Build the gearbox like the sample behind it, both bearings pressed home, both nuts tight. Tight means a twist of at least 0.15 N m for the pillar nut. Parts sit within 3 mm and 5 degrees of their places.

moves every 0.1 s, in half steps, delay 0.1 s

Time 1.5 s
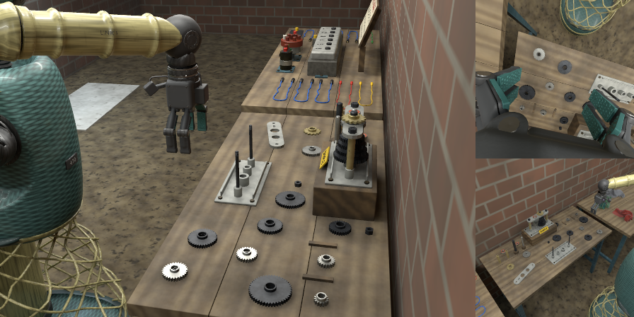C526 R470614518501600499524500597112e372540450

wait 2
R503500500500498500500
R510502497502496501500
R513504495502494501500e510498507
R520506492500490503500e512494511
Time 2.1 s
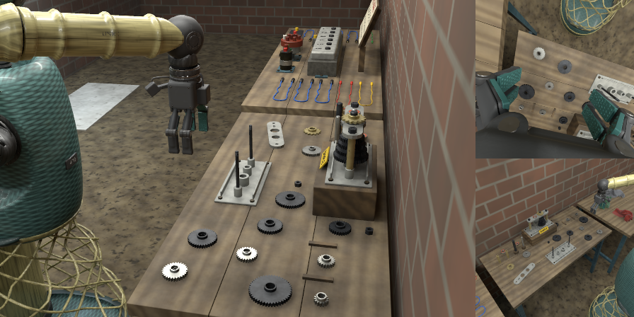C526 R471614518500600500522500598112e373541450

R524506490502488504500e517498510
R529508486502486504500e520500509
R534512483503482502500e521500512
R538512481503480502500e524498515
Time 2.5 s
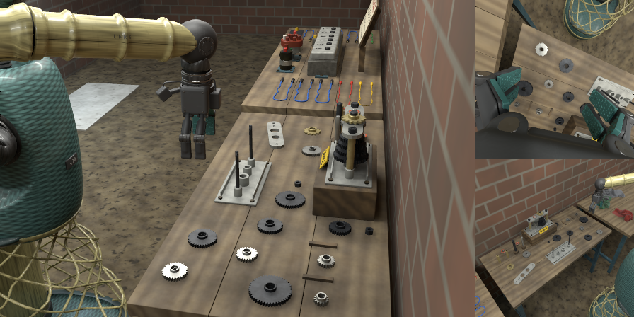C526 R477616515497600501511499599112e376540452

R541514480503478502500e528498515
R546516476505476503500e532500518
R550518471505474503500e535502520
R552518468503474502500e535502520
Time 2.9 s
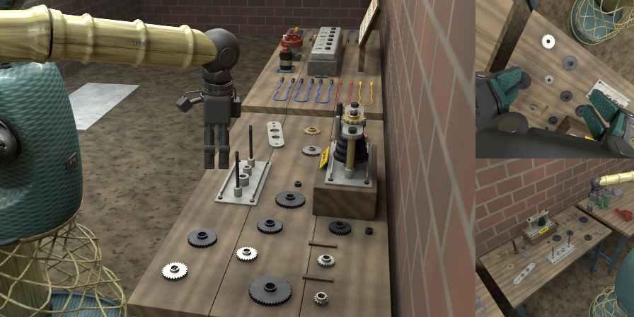C526 R487619510494600504493495600112e383540455

R552518468504472501500e537502521
R554520465506470499500e538504522
R555520463506470499500e539504525
R557522462504468498500e541506524
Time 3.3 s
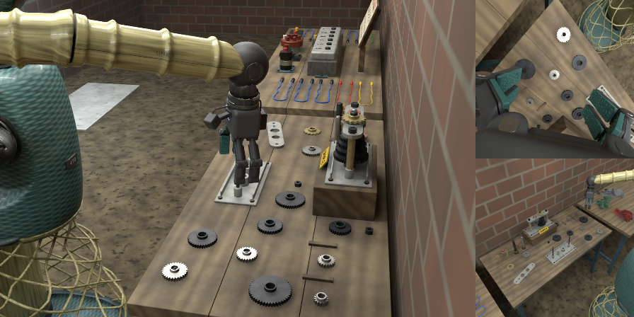C526 R499623502491599507471491595112e391541460

R558520460502468497500e541506524
R556520459503468495500e540508526
R554518458503466495500e538508527
R552518458502466494500e539510525
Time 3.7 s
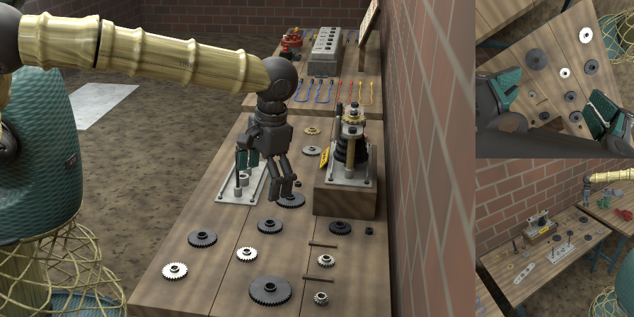C526 R511628492491599508448489585112e400543465

R553516459500466493500e539508528
R549514461500466493500e538510527
R547510462499466494500e536512525
R545510464499468494500e536512525
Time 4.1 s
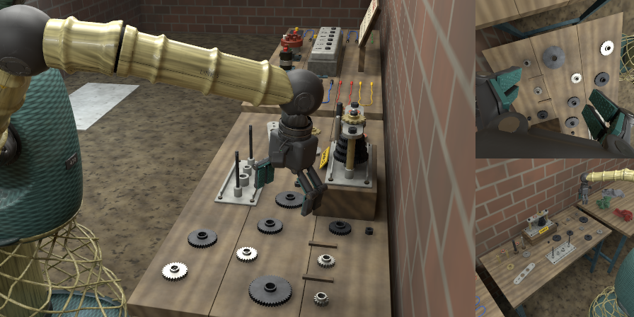C526 R523631483493600507427490568112e409546471

R543508467497470493500e531512525
R539506469497470493500e528510522
R537504472497472493500e527510521
R535502475497474493500e525510520
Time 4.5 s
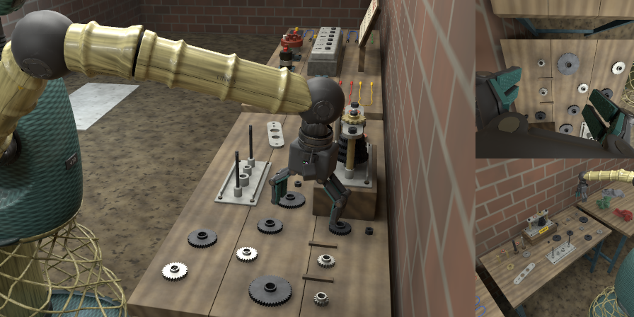C526 R532632475495600504413494548112e417549476

R529502479496476495500e521510519
R526500481496478495500e518508516
R522498486498482496500e515508513
R518500488498486496500e514506512
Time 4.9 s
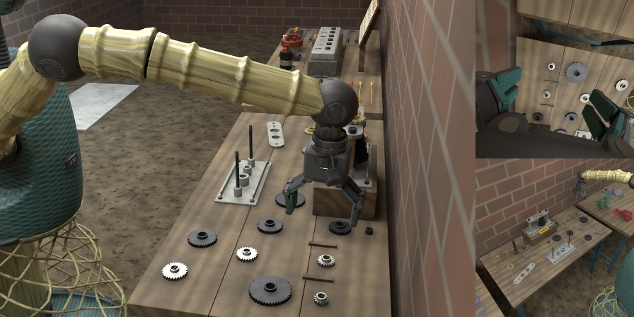C526 R538633471498600502406498533112e422551480

R514502490498488496500e510504510
R510498493498490499500e507504507
R505498496498494499500
hold
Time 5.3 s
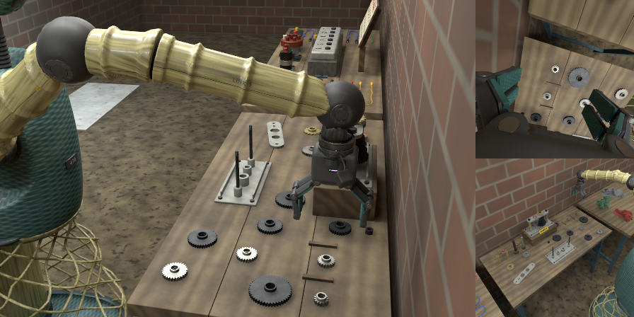C526 R542633469500600500403499523112e425553482

hold
hold
hold
R502510501
R500524500
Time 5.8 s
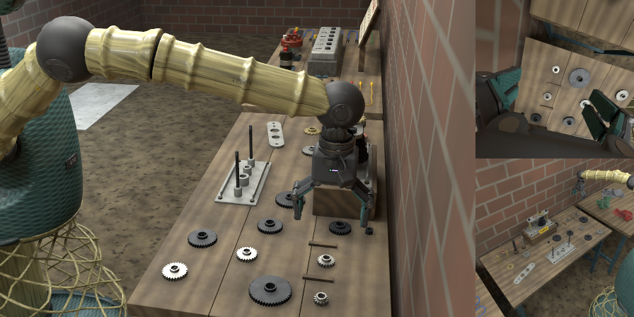C526 R542633469500600500403500523112e425553482

R499548502
R499568502500500500460
R499586502500500500460
R499598502500500500460
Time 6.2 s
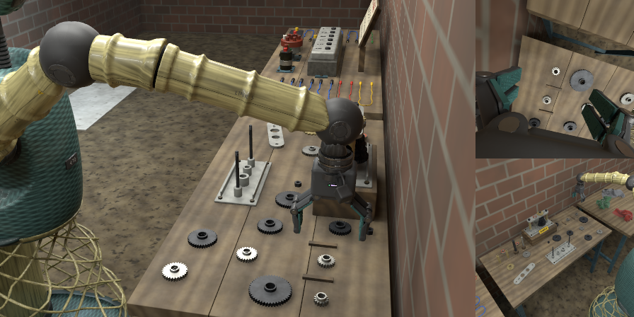C526 R542640469500600500403500523112e426555481

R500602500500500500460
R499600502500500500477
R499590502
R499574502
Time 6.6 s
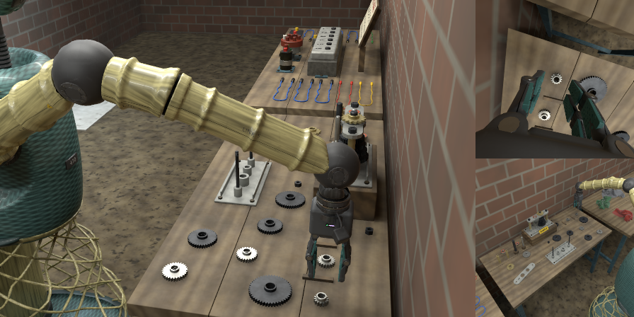C526 R542665469499600500403499523047e431563479

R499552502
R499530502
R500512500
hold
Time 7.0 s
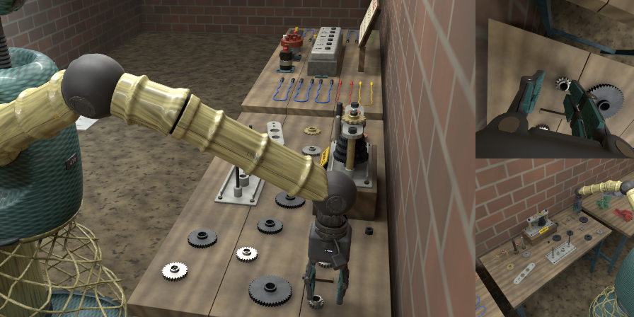C526 R542677469500600500403500523047e434569479

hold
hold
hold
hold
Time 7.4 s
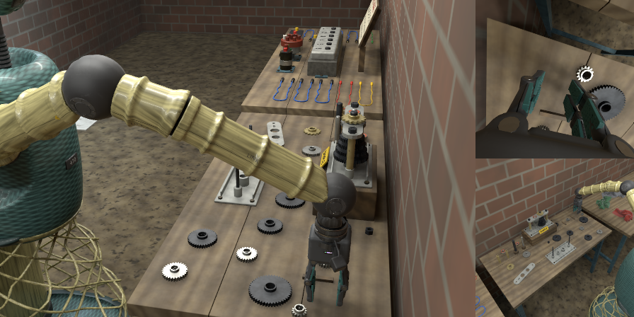C526 R542678469500600500403500523047e434569479

R499498502
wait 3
R499494502500496500500
R496488499500488500500
R491482496500476500500
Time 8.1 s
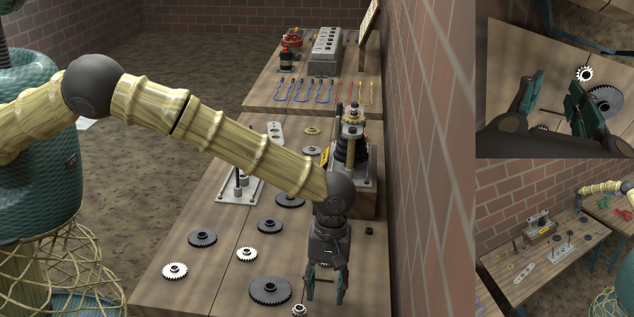C526 R542677469500600500402500520047e434569478

R485482494500468500500
R481486492501464498500
R480490493501462498500
R479494492500462500500
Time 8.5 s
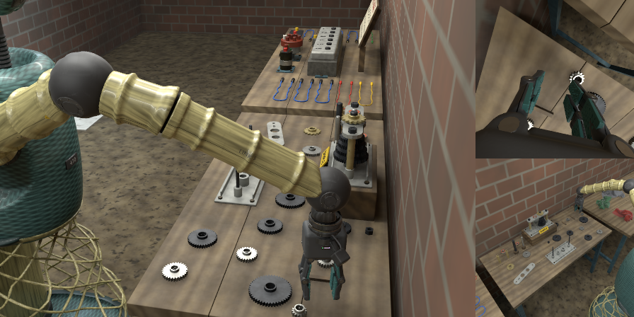C526 R538674467500600500400500496047e430566475

R479496492500462500500
R479496492500464500500
R480496491500464500500
R479498492500462500500
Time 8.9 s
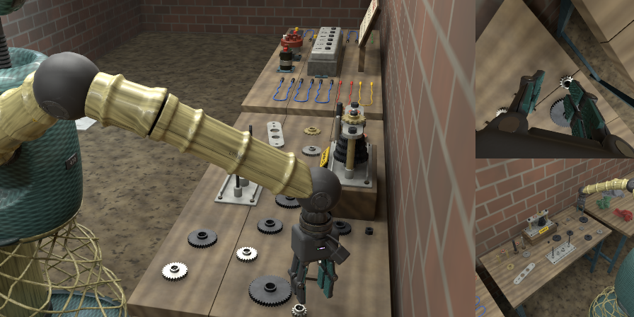C526 R533673465500600500405500467047e425565469

R479500492500462500500
R480506493500464500500
R481510492500466500500
R488512496502476501500
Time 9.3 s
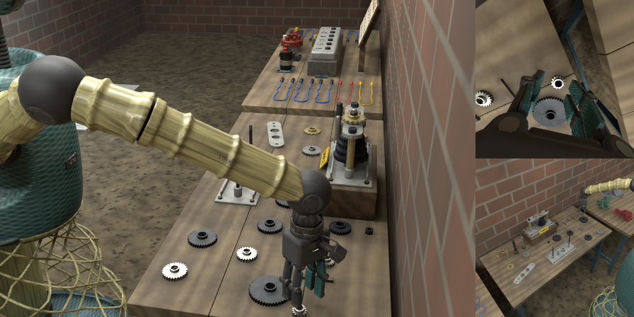C526 R529674463500600499419500442047e421565464

R494510498503486500500
R498506499500492500500
R499502502
hold
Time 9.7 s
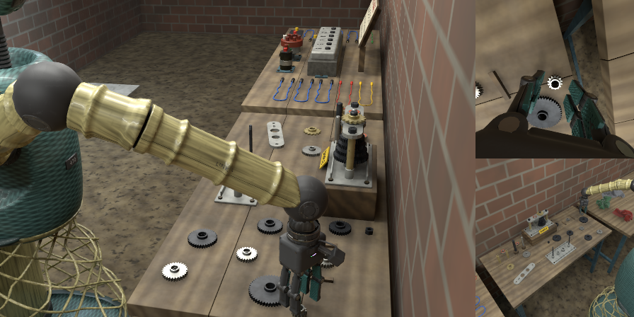C526 R528676463500600500425500434047e420567461

hold
R498506499
R498514499
R500524500
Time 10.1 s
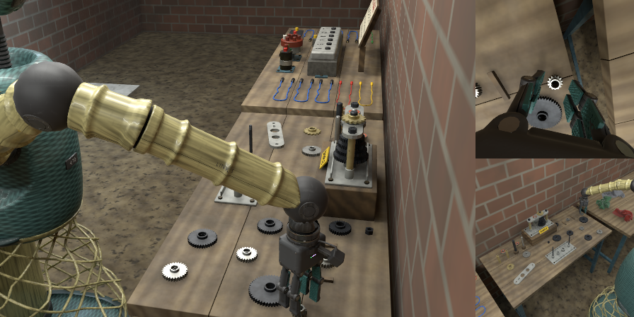C526 R528677463500600500425500434047e420567461

R500530500e506518492
R500526500
R500516500
R499506502
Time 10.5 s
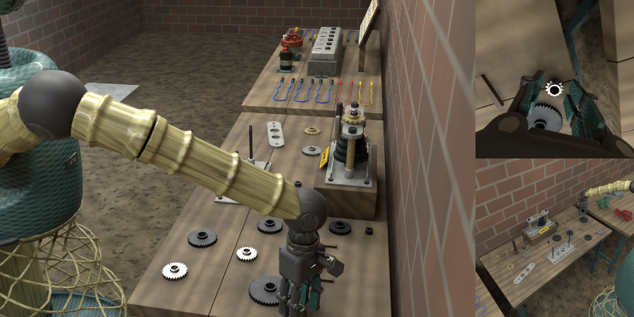C526 R528683462499600500425500434047e421570460

hold
hold
R500500500500500500462
hold
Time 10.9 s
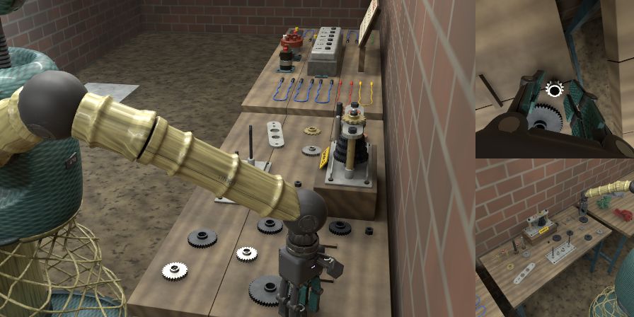C526 R527683463500600500425500434047e421570460

hold
hold
hold
hold
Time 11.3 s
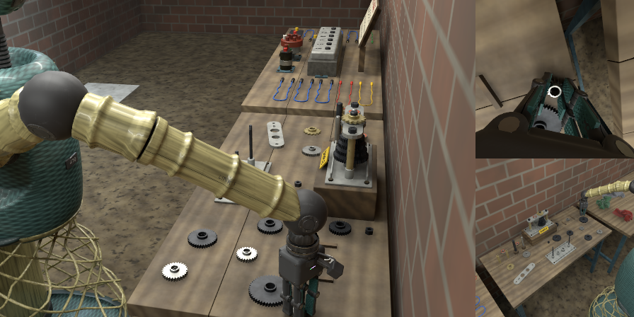C526 R527684463500600500425500434023e421570460

R500496503
R500486503
R499472504
R495456524500506500500
R493446549500510500500
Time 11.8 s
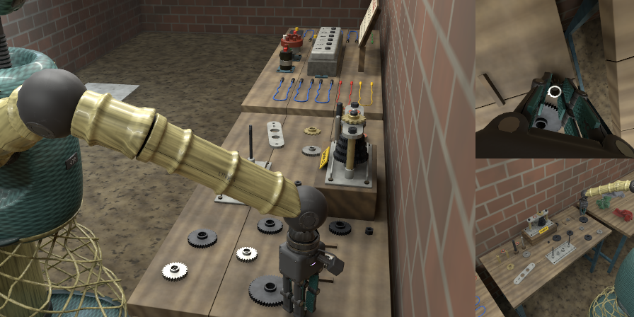C526 R528681463500600500425500434023e421569460

R490446576500514500500
R486452596500516500500
R483462603499516502500
R484468606499518502500
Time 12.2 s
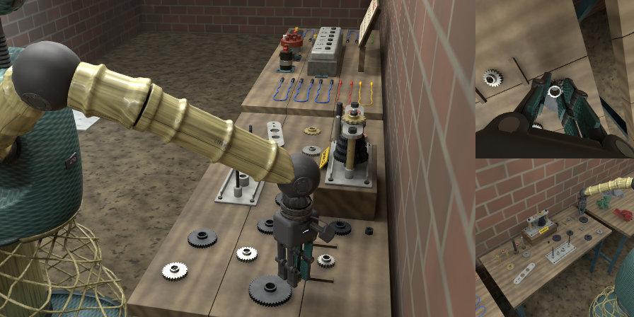C526 R525670478500600500419500442023e419558468

R485472604502518501500
R484474606502518501500
R484474606500518500500
R484474606500518500500
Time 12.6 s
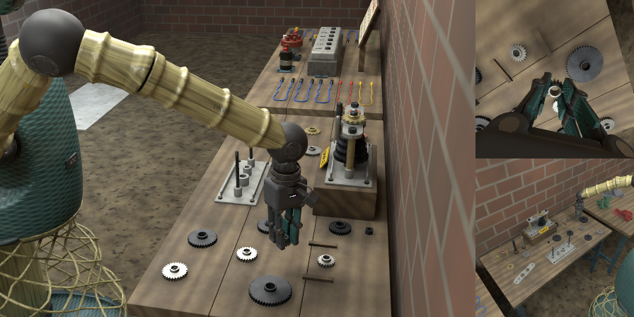C526 R522664498500600500412500452023e419548481

R484474606502518501500
R484476606502518501500
R484476606502518501500
R484474606500518500500e498474562
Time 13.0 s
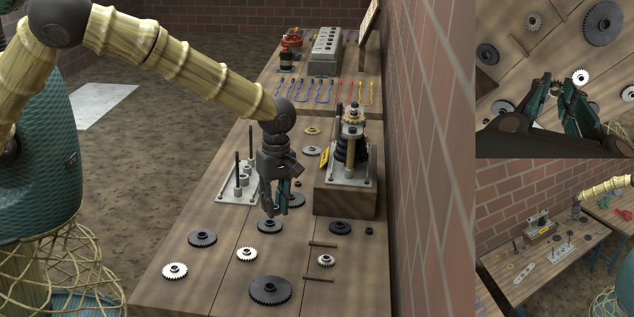C526 R518658525500600500406500467023e420539495

R482474605500518500500e497474564
R482476605502516501500
R484474606500516500500
R483474608500518500500
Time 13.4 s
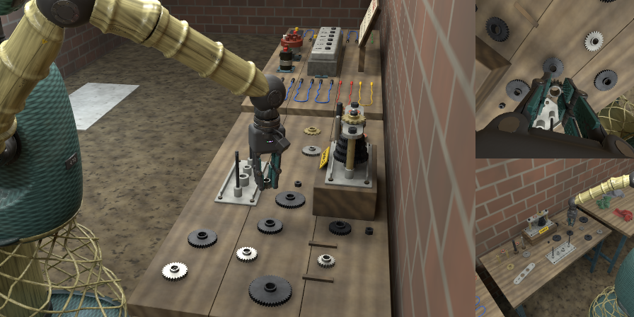C526 R514653548500600500402500480023e419533510

R484474606500518500500
R485476604502518501500
R485476604502518501500
R482476605500518500500
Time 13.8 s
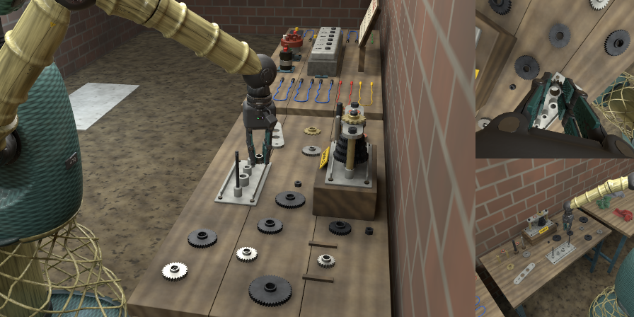C526 R511648572500600500400500494023e418529528

R481484607500518500500
R484496606500518500500
R486518600502516501500
R486542593502516501500
